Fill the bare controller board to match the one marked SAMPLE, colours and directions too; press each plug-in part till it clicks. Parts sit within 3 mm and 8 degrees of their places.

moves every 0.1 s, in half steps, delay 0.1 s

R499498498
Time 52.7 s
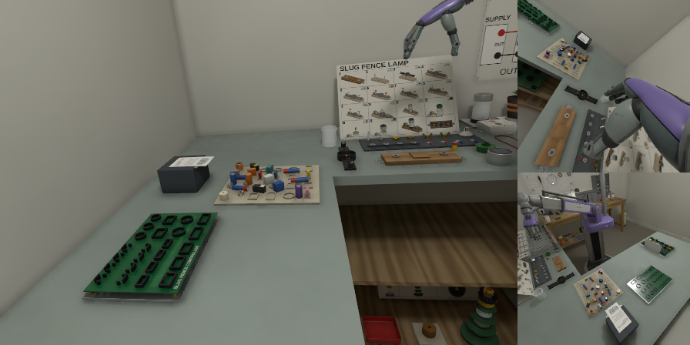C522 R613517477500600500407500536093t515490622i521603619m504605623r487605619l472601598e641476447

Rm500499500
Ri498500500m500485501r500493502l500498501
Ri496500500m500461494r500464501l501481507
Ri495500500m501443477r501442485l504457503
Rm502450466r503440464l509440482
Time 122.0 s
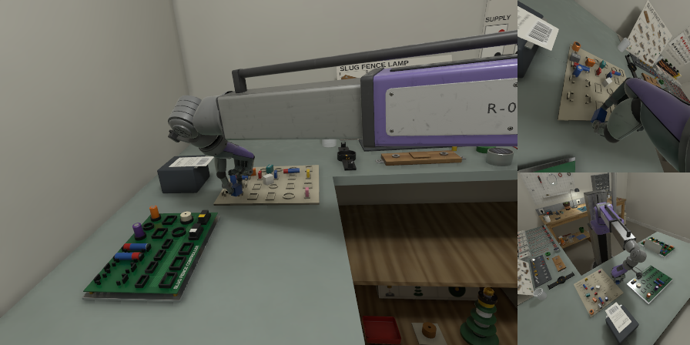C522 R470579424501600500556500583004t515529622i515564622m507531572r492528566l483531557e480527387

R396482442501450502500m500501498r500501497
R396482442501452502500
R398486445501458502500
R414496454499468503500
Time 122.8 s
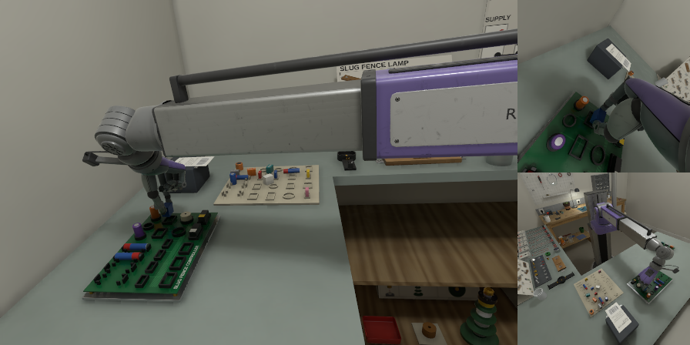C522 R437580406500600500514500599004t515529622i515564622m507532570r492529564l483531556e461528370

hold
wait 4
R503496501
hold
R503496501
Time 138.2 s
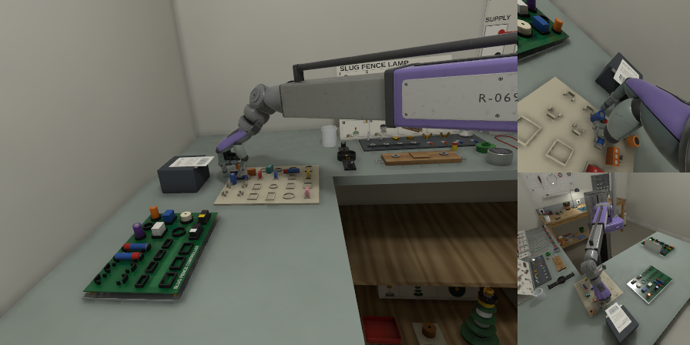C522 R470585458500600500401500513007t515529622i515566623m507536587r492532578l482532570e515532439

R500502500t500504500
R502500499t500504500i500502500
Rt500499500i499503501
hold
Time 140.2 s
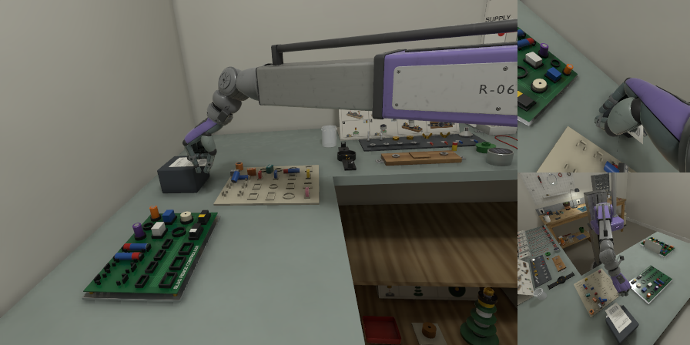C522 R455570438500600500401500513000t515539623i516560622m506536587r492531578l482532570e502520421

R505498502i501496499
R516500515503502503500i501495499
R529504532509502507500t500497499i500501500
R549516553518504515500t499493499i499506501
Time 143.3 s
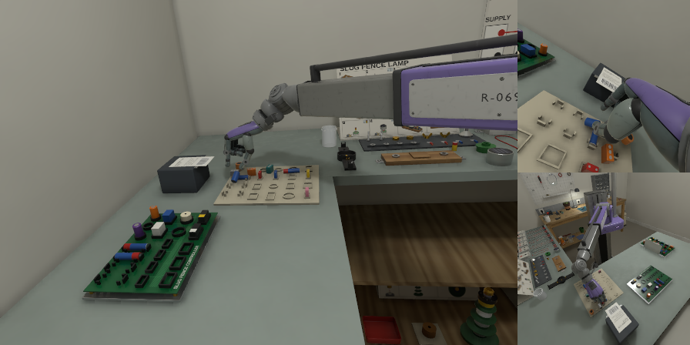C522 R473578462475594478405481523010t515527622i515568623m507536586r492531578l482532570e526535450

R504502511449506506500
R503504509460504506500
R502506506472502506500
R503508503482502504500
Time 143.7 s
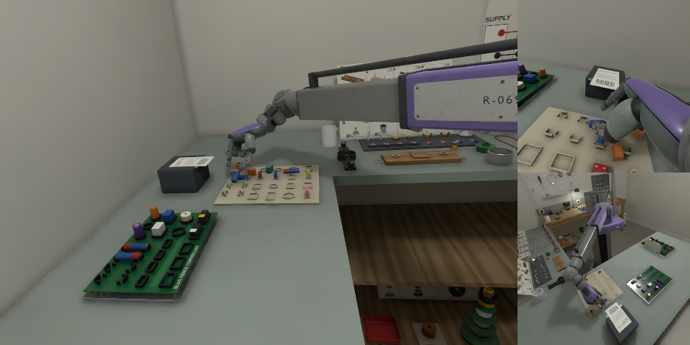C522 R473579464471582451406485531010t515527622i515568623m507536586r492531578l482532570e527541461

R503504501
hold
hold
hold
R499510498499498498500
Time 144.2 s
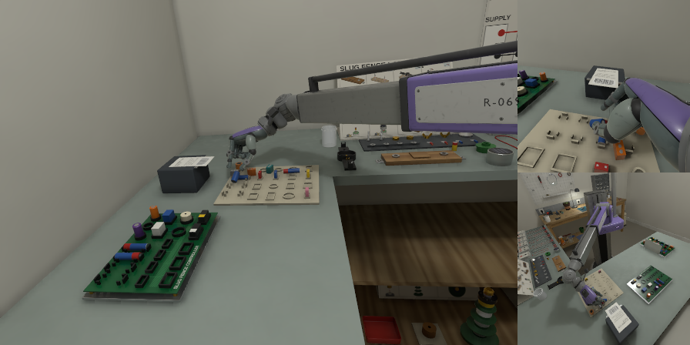C522 R473580464470580448406486532010t515527622i515568623m507536586r492531578l482532570e528542462

R499522498
R499524498
R501520497502498499500t500504500i500497500
R502516499t500507499i501494499
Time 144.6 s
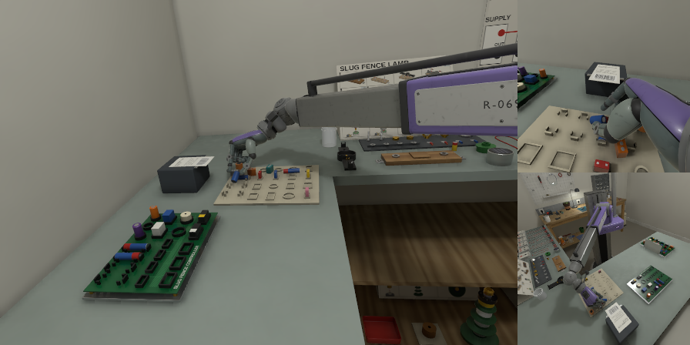C522 R473584464471580448406487531010t515527622i515568623m507536586r492531578l482532570e527546463

R502510499500500500500
R502504499t500505500
Rt500501500i499503501
Rt501507497i501496499m500499498r500499497l501500499
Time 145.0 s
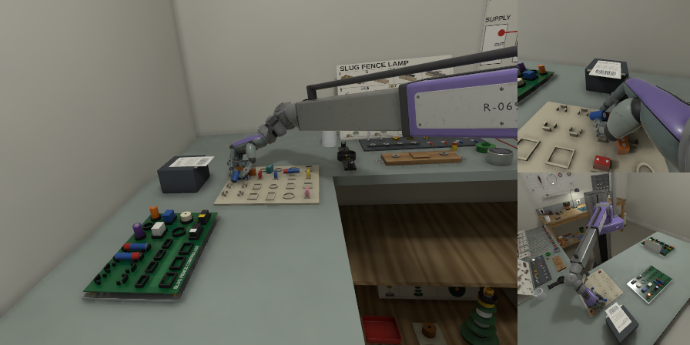C522 R473586464471580448406487531002t515533622i516563622m507536586r492531578l482532570e527548463

Rt501512495i502488497m500498496r500499496l502499496
Rt501514495i502486497m500498496r500499496
Rt501512495m500498496r500499496l502499496
Rt501513496i502487497m500498496r500499496l502499496
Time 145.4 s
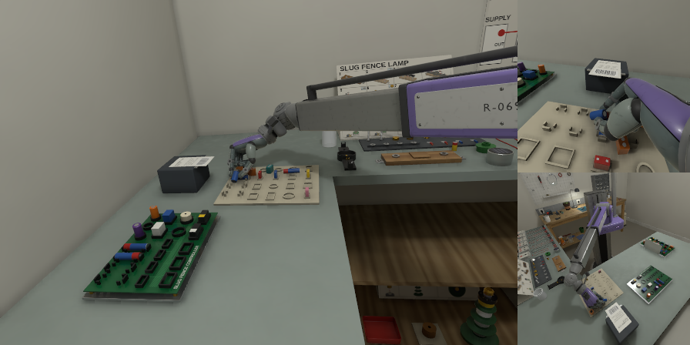C522 R473587464471580448406487531000t515535621i516563622m507534583r492530575l483531566e527548463

R501494497t501515495i502484496m500499496r500499496l501499496
R501480497m500499496r500499496l501499496
R499464496m500499496r500499496
R489444483506500498500t502517494m500499496r500499496l500500498
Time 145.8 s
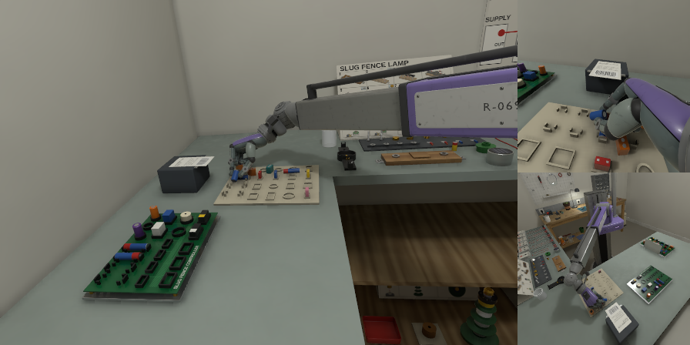C522 R473584463471580448406487531000t515534622i516562622m507532578r492529571l484530561e527544463

R476430464511498496500i502486496m500499496r500499496
R456440435520496491500
R437462412529496487500m500500497r500500496l501501499
R428480399539496484500
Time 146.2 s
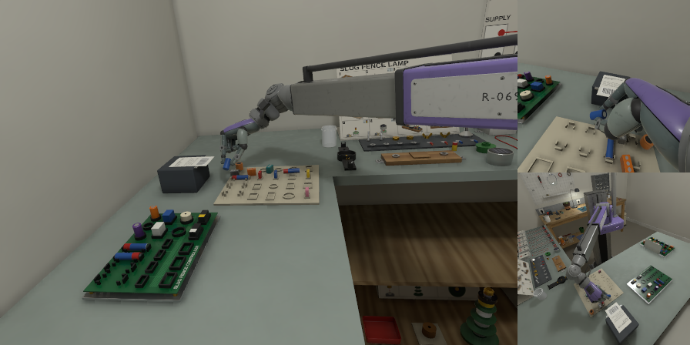C522 R465572454477587457405488528000t515536622i516563622m507531573r492528567l483530559e517530447

R428490394545494482500
R427496392546494481500t502515494i503484496m500501498r499500497l500501499
R429496396549494482500
R427496397550494484500
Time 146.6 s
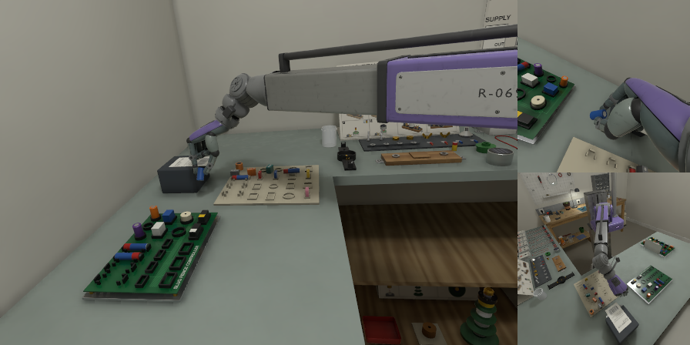C522 R450571433491599487402494521000t515536621i516563622m507532571r492528565l483531557e499523416

R428496394548494485500
R429498396544494486500
R430502400540494488500
R446516420531496493500
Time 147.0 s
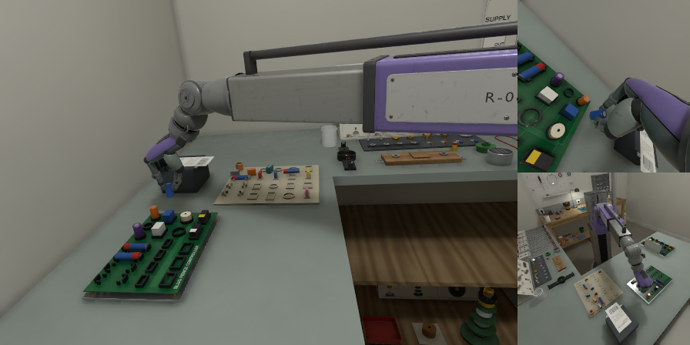C522 R434571411502598521401499515000t516536622i517563622m507533570r492528564l483531556e482522385

R461532440520498497500
R480536469510498499500
R494532489
R502516499
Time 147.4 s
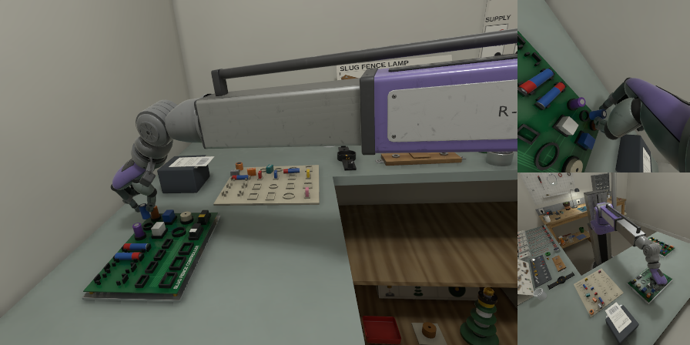C522 R427578401505594534401500513000t516536622i517563622m507533570r492528564l483531556e476528375

hold
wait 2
R503498501
R503498503
hold
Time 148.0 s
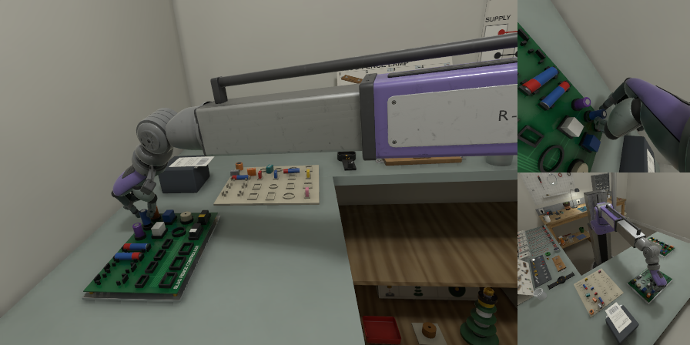C522 R427579401504594534401500513000t516536622i517563622m507533570r492528564l483531556e476529375

hold
hold
R504498501498500507500
R508500499498500511500
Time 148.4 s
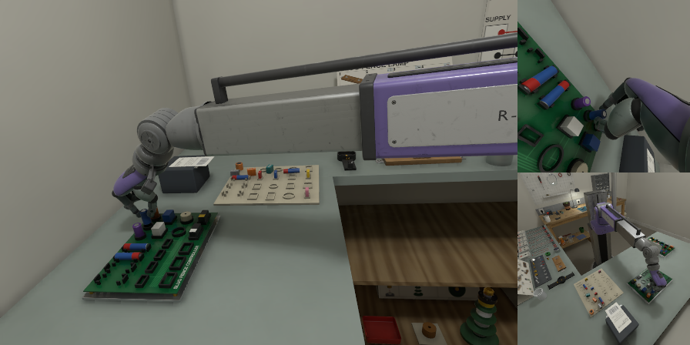C522 R427579401503594534401498513000t516536622i517563622m507533570r492528564l483531556e477530375

hold
R504500499
R502508499t503515494r500501498
R503512501
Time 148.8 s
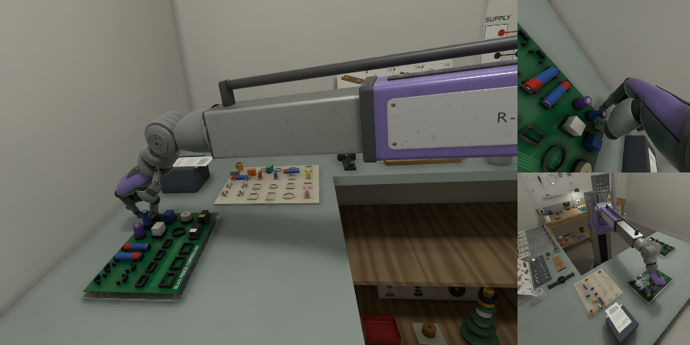C522 R427581401500594533401495513000t516536622i517563622m507533570r492528564l483531556e479531375

R503508501
hold
hold
R503510501t504522490i503476492r500500499
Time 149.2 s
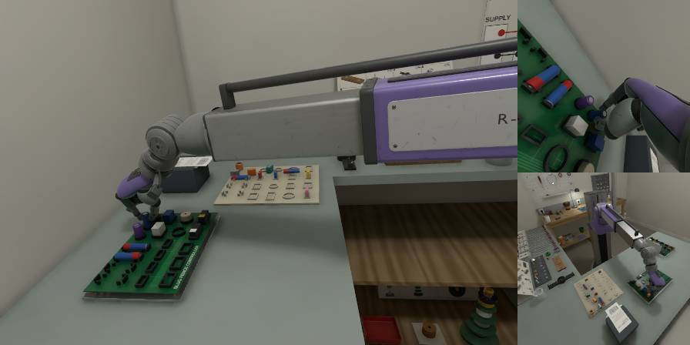C522 R427581401500594533401495513000t516536621i517563622m507533570r492529564l483531556e479532375

R503514501t505525488i504473490
R501518502t505526487i504471489
R501520502500500500500t505526488
R501518502
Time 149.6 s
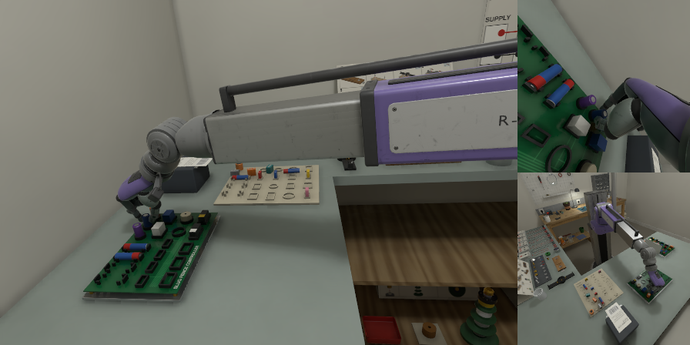C522 R427583401499594534401494513000t516537621i516563622m507533570r492529564l483531556e479534375

R503514501
hold
hold
R499504503t503513495i502485496
R499494503t501500500i500501500r499500500l499500500
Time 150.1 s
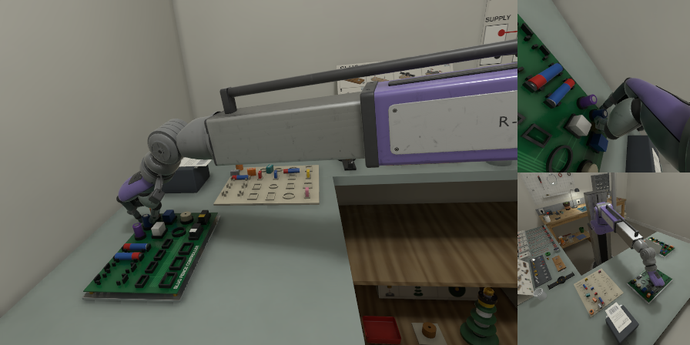C522 R427583401499594534401494513000t516536621i516563622m507533570r492529564l483531556e479533375

R498494501t499500500r499500500l499500500
Rt500500499i500501500r501500500l501500500
Rt500501499i500501500r501500500l501500500
R503494501t500500499
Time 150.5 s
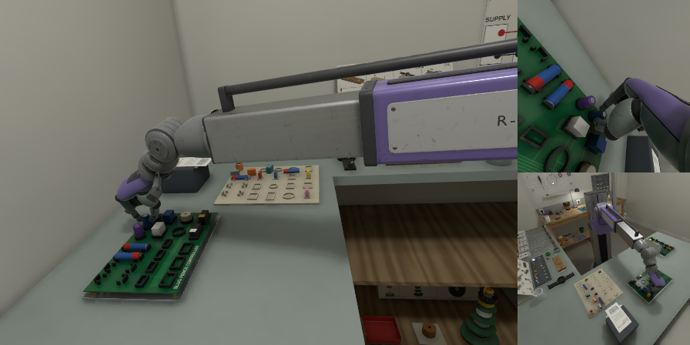C522 R427582401500594533401495513000t516533621i516565622m507533570r493529564l483531556e478533375

R503480503t500499499i500503500
R505464509500502500500i500502500
R517450530498504501500t500499500i500501500
R534444558496508499500t500497500m500500503r499500503l500500503
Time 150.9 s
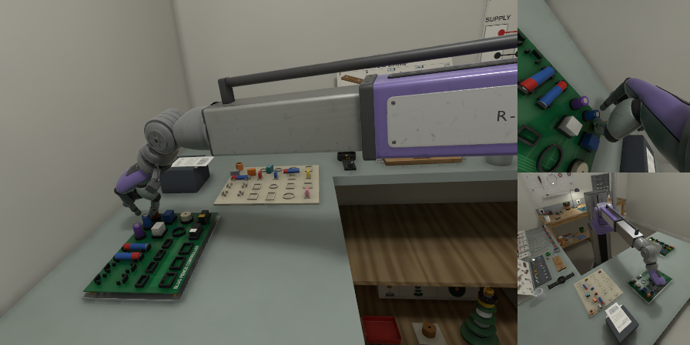C522 R428576404500594533401495515002t516532621i516567622m507533570r493529564l483531556e480527377

R547456583492512501500t499497501i499500500m500501510r499501507l500500504
R555470599490516501500m500501507r499501505l500500509
R559482606487518500500t499498501m500500507l500501510
R561488610487520500500m500501506r500501503l500500506
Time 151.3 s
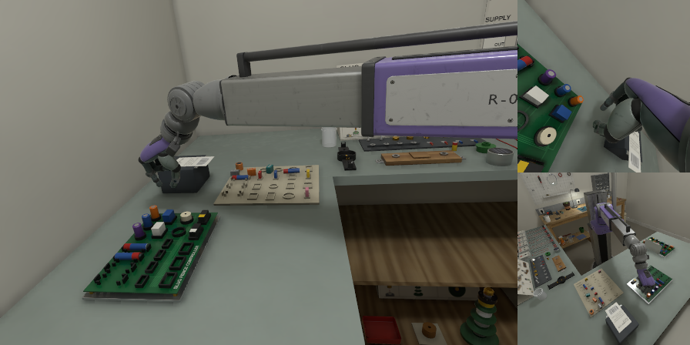C522 R439569424503597525403496526006t515529622i516567623m507533579r492530571l482531564e488520395

R561494610488522502500r500501503l500500505
R561496612486522503500r500501503l500501504
R561498610486522503500m500501503r499501503
R560498608486522503500m499501502r499501503
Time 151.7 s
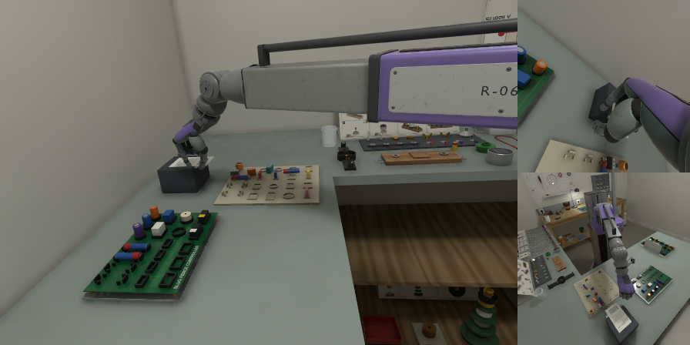C522 R452568447504599514409498541007t515528622i515567623m507534584r492531576l482531569e497519416

R560500608487522505500m499501502r500500502l501501502
R560502608489520504500m500502502
R559508606491518503500
R558518602491518505500t500496500i499504500m500501501
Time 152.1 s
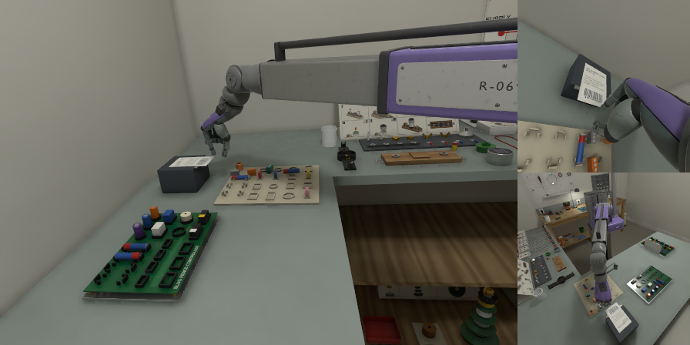C522 R465570471502600504416500555008t515528622i515567623m506536587r492531578l482532570e506519438

R551530588493514505500
R541538568496510501500
R525536540498506501500
R511530517
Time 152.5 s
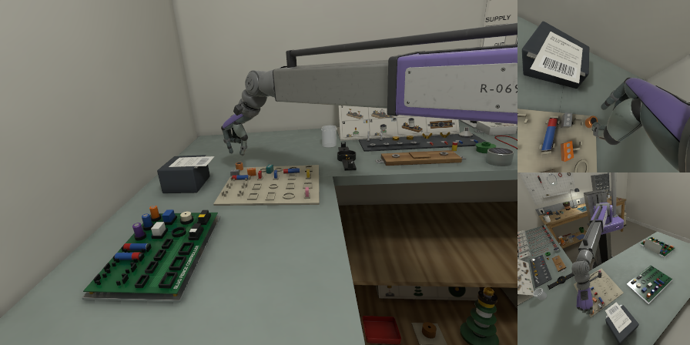C522 R473577486500600500421501561014t515525622i515570623m506536587r492531578l482532570e513526452

R504516505
hold
hold
hold
hold
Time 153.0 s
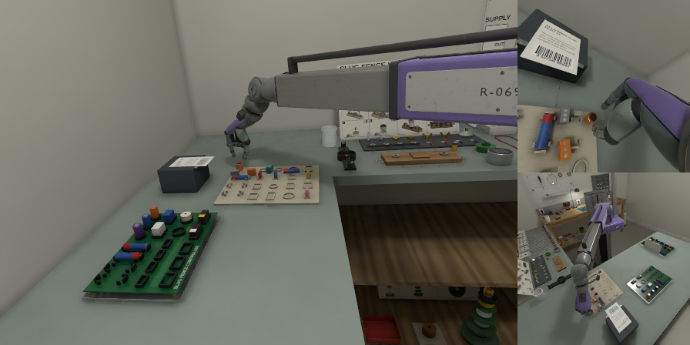C522 R474580486500600500421500561014t515525622i515570623m506536587r492531578l482532570e513528452

hold
R501498496
hold
hold
hold
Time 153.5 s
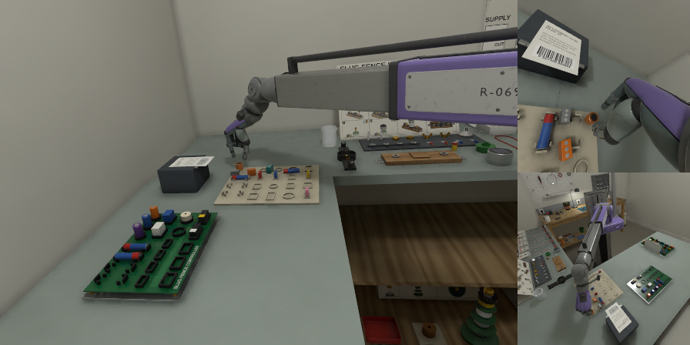C522 R474580486500600500421500561014t515525622i515570623m506536587r492531578l482532570e513528452

R499508498
R499520496
R499526496
R499522498t500503500i500502500
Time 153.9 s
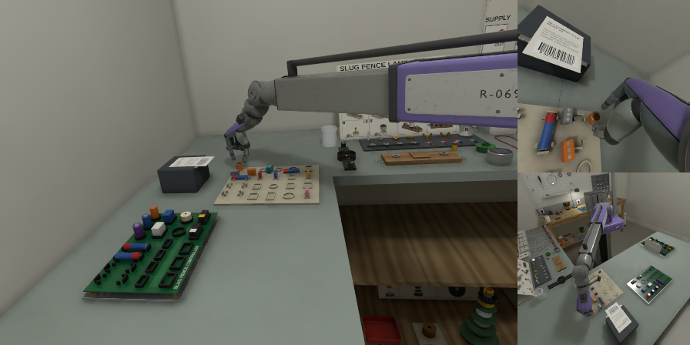C522 R473584486500600500421500561014t515525622i515570623m506536587r492531578l482532570e513531452

R500516500t500506500i500499500
R502508499
R502504499t500505500i500499500
Rt500504500i500499500
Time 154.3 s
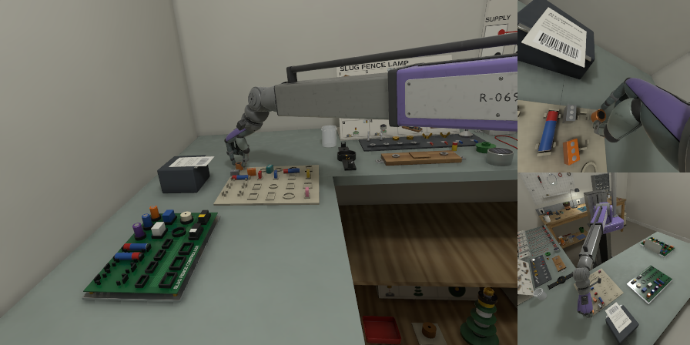C522 R473586486500600500421500561008t515530622i515570623m506536587r492531578l482532570e513534452

Rt500504500i500499500
R501498497t500504500
Rt500499500i500499500
Rt500501499i500502500
Rt501507497i501495499m500499498r500499498l500500499
